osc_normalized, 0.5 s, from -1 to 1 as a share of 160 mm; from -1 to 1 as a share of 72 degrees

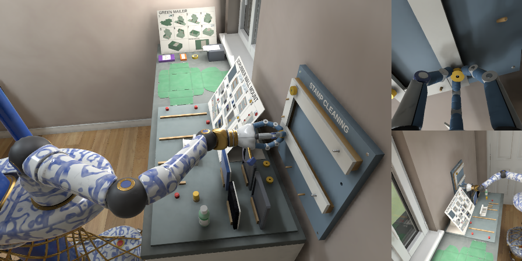R 821 64 225, 100 0 0, 0 76 -65, 19, tips 0 -16 146, 17 9 147, -15 7 146. Base. Camera 514 -517 801, 3 74 -67, 100 -8 -4

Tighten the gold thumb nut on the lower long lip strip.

[0.004, -0.001, -0.013, -0.005, 0.006, -0.003, 0.94, 0.000, -0.093, 0.057, 0.138, 0.075, 0.110, -0.123, 0.067, 0.093, 0.000, 0.000, 0.000]
